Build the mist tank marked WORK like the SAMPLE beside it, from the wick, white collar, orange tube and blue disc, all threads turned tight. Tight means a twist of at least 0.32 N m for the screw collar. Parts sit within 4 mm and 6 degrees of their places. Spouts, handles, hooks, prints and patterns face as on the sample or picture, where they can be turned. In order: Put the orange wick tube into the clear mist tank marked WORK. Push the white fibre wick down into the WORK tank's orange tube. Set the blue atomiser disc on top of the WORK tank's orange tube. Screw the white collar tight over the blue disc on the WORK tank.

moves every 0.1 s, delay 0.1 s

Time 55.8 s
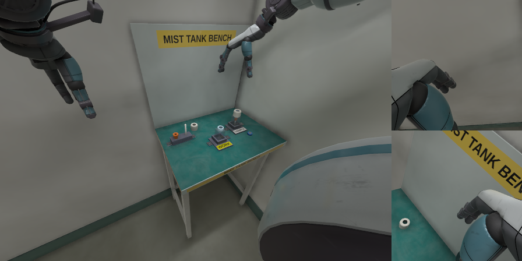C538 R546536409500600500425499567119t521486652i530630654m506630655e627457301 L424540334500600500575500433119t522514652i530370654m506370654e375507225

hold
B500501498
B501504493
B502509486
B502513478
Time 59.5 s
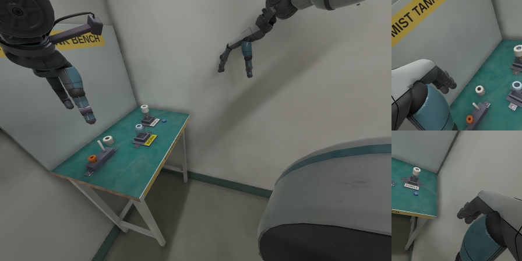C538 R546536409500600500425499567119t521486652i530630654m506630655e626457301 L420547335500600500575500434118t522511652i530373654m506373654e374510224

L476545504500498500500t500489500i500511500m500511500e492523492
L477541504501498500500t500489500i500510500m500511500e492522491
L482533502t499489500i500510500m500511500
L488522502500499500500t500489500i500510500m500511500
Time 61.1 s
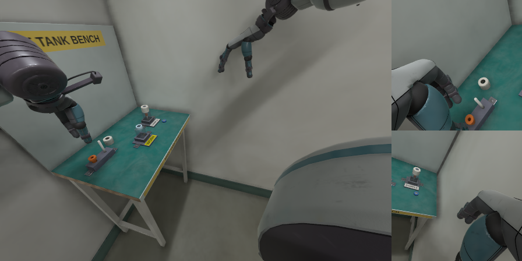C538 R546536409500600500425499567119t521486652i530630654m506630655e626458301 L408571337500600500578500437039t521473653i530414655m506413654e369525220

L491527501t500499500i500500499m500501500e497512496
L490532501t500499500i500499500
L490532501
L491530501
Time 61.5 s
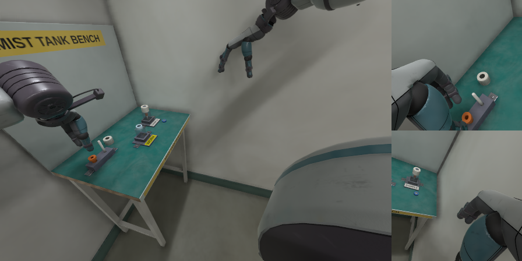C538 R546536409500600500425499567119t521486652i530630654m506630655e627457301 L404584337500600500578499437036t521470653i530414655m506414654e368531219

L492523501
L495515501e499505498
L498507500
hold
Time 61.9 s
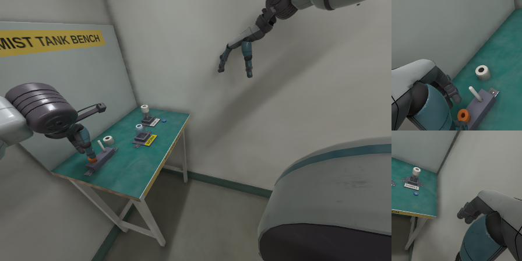C538 R546536409500600500425500567119t521486652i530630654m506630655e627457301 L402591338500600500578499437036t521470653i530414655m506414654e368535218

L500500500
hold
L499502501
L496509503
L495514504
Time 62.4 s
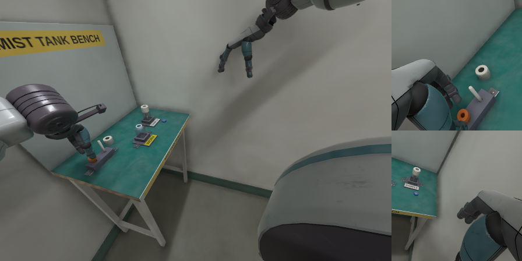C538 R546536409500600500425499567119t521486652i530630654m506630655e627457301 L401591338500600500578500437036t521470653i530414655m506414654e368536218

L496515503
L499513501
L500512500
L500510500
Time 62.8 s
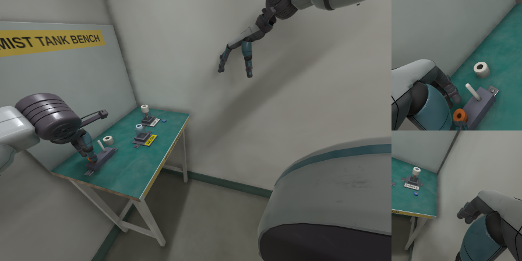C538 R546536409500600500425500567119t521486652i530630654m506630655e627457301 L400597339500600500578499437035t521470653i530414655m506414654e368539218

hold
L500502500
Li500501500
Lt500496500i500505500m500504500
Lt500495500i500505500m500505500
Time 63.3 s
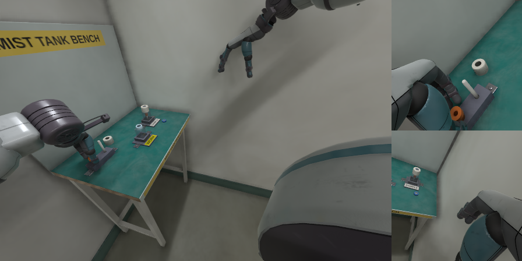C538 R546536409500600500425499567119t521486652i530630654m506630655e627457301 L400600339500600500578500437035t521470653i530414655m506414654e368540218

Li500506500m500505500
Lt500496500i500506500m500505500
Lt500496500i500506500m500505500
Li500506500m500505500
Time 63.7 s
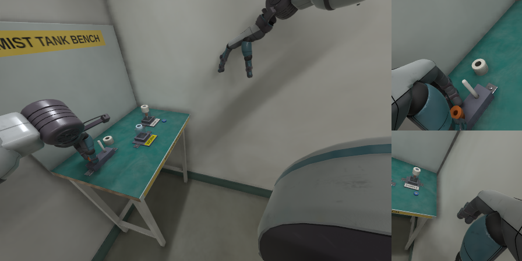C538 R546536409500600500425500567119t521486652i530630654m506630655e627457301 L400600339500600500578500437023t522464653i530421655m506421655e368540218

Lt500501500i500501500m500505500
Lm500505500
L500500500t500498499i500503499m500500499
Lt500492498i500506498m500500499
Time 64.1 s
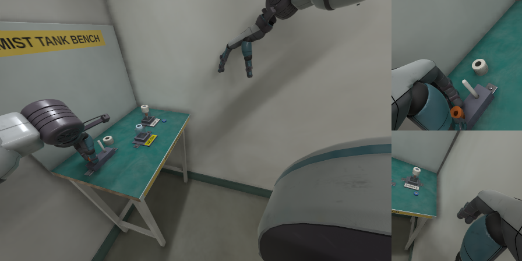C538 R546536409500600500425499567119t521486652i530630654m506630655e627457301 L400600339500600500578500437021t522465653i530423655m506425655e368540218

Lt500488498i500508498m500500499
Lt501490498m500502499
hold
Lm500503499
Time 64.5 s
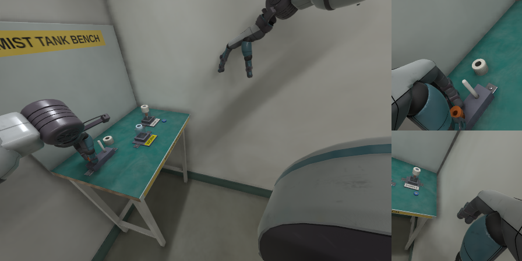C538 R546536409500600500425500567119t521486652i530630654m506630655e627457301 L400600339500600500578500437018t521463653i530425655m506424654e368540218

hold
Lt502491498
hold
L500495500t501490498e500494500
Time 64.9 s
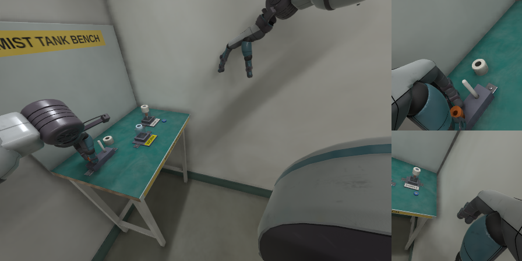C538 R546536409500600500425500567119t521486652i530630654m506630655e627457301 L400600339500600500578500437018t521463653i530425655m506425654e368540218

L500487500i500508498e500490500
L500478500e500487500
L500473500e500485499
L506465507500504500500t502489497m500503499e502483504
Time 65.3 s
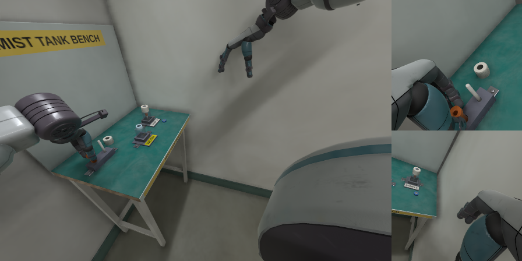C538 R547536409500600500425500567119t521486652i530630654m506630655e627457301 L400593339500600500578500437018t521463653i530425655m506425654e368535218

L514457517500510500500e506481513
L522457525500514500500i499508497e509479519
L525459530500515500500t502489497e511480522
L529471534500514500500t502488497i499509497e514486528
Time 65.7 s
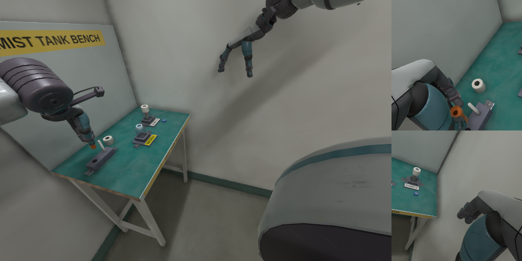C538 R547536409500600501425500567119t521486652i530630654m506630655e626457301 L407575347500600500567500426017t521463653i530425655m506425654e372526225

L533484539501514500500e517494534
L535495542501515500500e519499536
L535500544500515500500e521503537
L534503542501514500500e522504536
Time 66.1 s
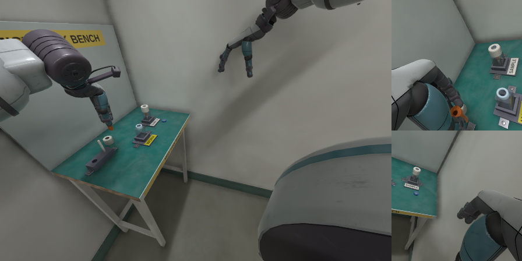C538 R547536409500600501425500567119t521486652i530630654m506630655e626457300 L421569364500600499549499413017t521463653i530425655m506425654e380525241

L532507538501512500500e521507532
L524507529501509500500e517508525
L516509520501507499500e511508516
L508507510501504499500
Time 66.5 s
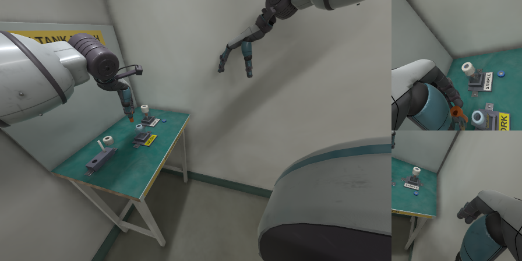C538 R546536409500600500425500567119t521486652i530630654m506630655e626457300 L433571378500600499534499406017t521463653i530425655m506425654e388527252

L502503503501502500500
L499500500
hold
L500500500
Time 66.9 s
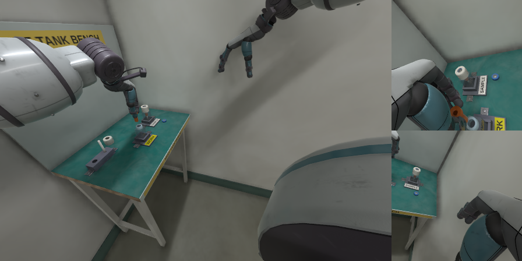C538 R546536409500600501425500567119t521486652i530630654m506630655e627457301 L435573380500600500531500405017t521463653i530425655m506425654e388528253

L500506500501500499500
L501515500
L500517499
L500513499
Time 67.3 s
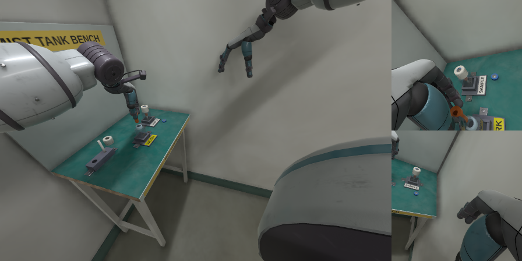C538 R546536409500600500425499567119t521486652i530630654m506630655e627457301 L435577380501600501531500405017t521463653i530425655m506425654e388531252

L500509500
L501509500
L501512500
L500517500
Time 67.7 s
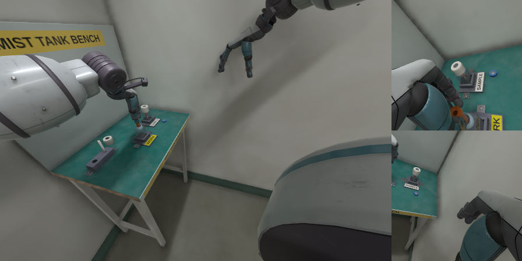C538 R546536409500600500425499567119t521486652i530630654m506630655e626457301 L435581380501600501531500405017t521463653i530425655m506425654e387534252

L499519500e499508499
L499517500t502489497i500508497e499506499
L500510500t501495499i500504499m500501500e499504499
Lt500501500i500499500m500499500
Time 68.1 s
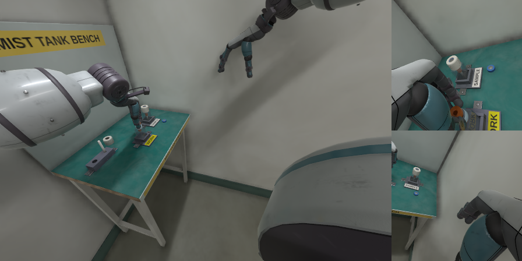C538 R546536409500600500425500567119t521486652i530630654m506630655e627458301 L435588380501600501531500405017t521463653i530425655m506425654e387537252

L500501500
Lt500501500i500499500m500499500
Li500499500m500499500
Lt500502500i500498500m500498500
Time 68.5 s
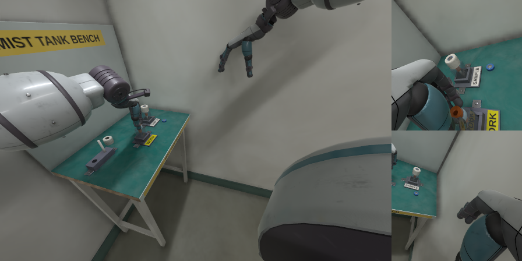C538 R547536409500600501425499567119t521486652i530630654m506630655e626457300 L435589380501600501531500405021t521465653i530423655m506423654e387537252

Lt500506500i500493500m500493500
Lt500509500i500489500m500491500
Lt500506500i500492500
Lt500501500i500497500
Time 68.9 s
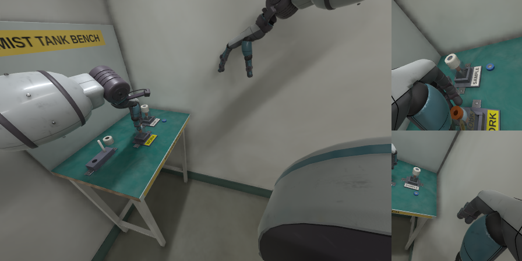C538 R547536409500600500425500567119t521486652i530630654m506630655e627457300 L435589380501600501531500405035t521471653i530415655m506416654e387537252

hold
hold
hold
L500492499
L501484497
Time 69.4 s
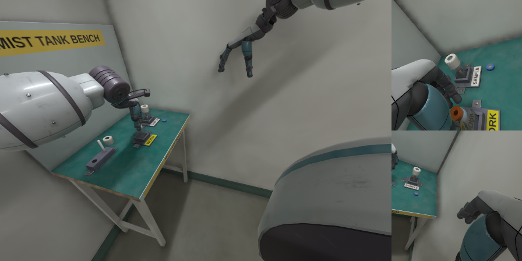C538 R547536409500600500425500567119t521486652i530630654m506630655e627457300 L435588380501600501531500405036t521471653i530414655m506414655e387536252

L502478496
L502476496
L501479497499500501500e501486500
L501485498e502487501
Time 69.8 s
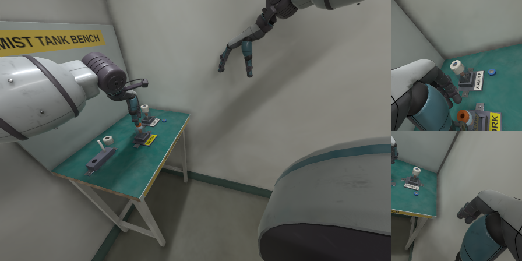C538 R547536409500600500425499567119t521486652i530630654m506630655e627457301 L435579379501600501531501405036t521471653i530414655m506414655e387533251

L500492499
hold
L500501500
hold
